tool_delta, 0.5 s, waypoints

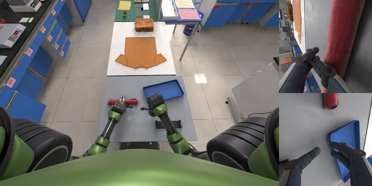R 91 807 289, -1 88 48, -2 -48 88, 22, tips 0 -20 146, 12 19 147, -12 19 146. L -141 872 380, -3 56 83, 2 83 -56, 0, tips 0 -30 138, 12 -24 156, -12 -21 153. Base. Head 0 63. Camera 1694, 0 89 46, 100 0 0

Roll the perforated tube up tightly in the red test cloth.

R500501501500500500501t500500500i500500500m500500500 L500445594500500500500t500483486i500511499m500510500 B500500500 E499500
